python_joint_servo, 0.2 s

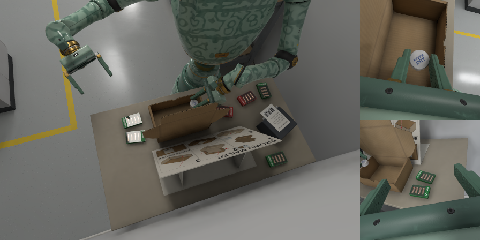R joints -39 30 66 107 -92 93 -97, 246 -515 235, 79 48 -37, 52 -85 0, 110. L joints 34 9 -64 107 -158 77 -34, 326 -144 127, 7 -72 -69, -99 -10 0, 32. Torso joints 438. Base. Camera 705 -326 946, -35 12 -93, 16 98 6
right.servo_j([-0.686, 0.516, 1.146, 1.873, -1.609, 1.619, -1.695])
right.gripper.move(0.110)
left.servo_j([0.585, 0.159, -1.110, 1.861, -2.766, 1.339, -0.601])
left.gripper.move(0.032)
torso.move(0.438)
base.move(0.000, 0.000, 0.000)

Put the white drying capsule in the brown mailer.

right.servo_j([-0.686, 0.515, 1.146, 1.873, -1.608, 1.620, -1.697])
left.servo_j([0.667, 0.087, -1.178, 1.749, -2.769, 1.254, -0.478])
left.gripper.move(0.022)
